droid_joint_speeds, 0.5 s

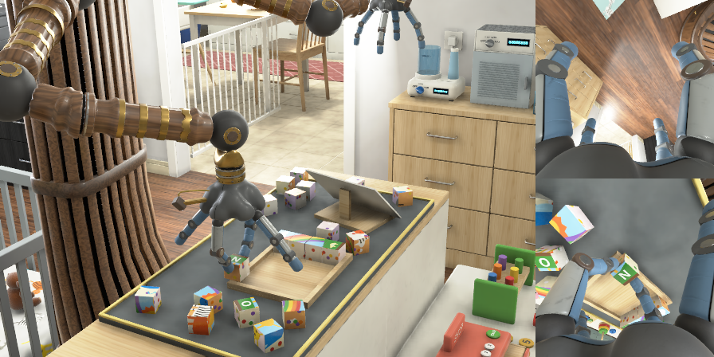R joints 76 74 -111 110 67 -76 -44, 555 -423 70, 0 0 -100, 11 99 0, 37, tips 0 -28 179, 142 0 161, 0 28 178, -144 0 160. L joints 14 65 60 81 -58 -113 9, 574 755 289, 0 0 -100, 0 -100 0, 195, tips 0 110 179, 110 0 179, 0 -110 179, -110 0 179. Torso joints 467. Base. Camera 1180 -1656 801, -38 85 -37, 92 39 -4

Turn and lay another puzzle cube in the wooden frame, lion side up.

[0.01, 0.03, 0.04, 0.05, 0.04, -0.04, 0.01, 0.89, 0.000, 0.003, 0.000, -0.013, 0.000, 0.011, 0.000, -0.002, 0.002, 0.014, 0.000, 0.009, 0.00, 0.00, 0.00, 0.00, 0.00, 0.00, 0.00, 0.00, 0.000, 0.000, 0.000, 0.000, 0.000, 0.000, 0.000, 0.000, 0.000, 0.000, 0.000, 0.000, 0.000, 0.000, 0.000, 0.000]
